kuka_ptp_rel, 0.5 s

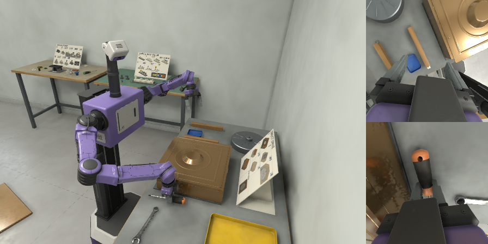R joints 73 48 90 96 -72 -84 59, 515 -180 11, 2 17 -99, 23 -96 -16, 27. L joints 137 109 72 128 -41 -121 41, 378 408 273, 35 -16 -92, -42 -91 0, 94. Torso joints 741. Base. Camera 942 -961 941, -38 80 -47, 89 45 3

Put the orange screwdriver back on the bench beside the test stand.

R: PTP_REL {A1 -0.08, A2 0.07, A3 -0.06, A4 0.03, A5 -0.27, A6 0.36, A7 -0.12}
R: GRIP(55.3)
L: PTP_REL {A1 -0.04, A2 -0.11, A3 0.00, A4 -0.04, A5 -0.02, A6 0.06, A7 0.02}
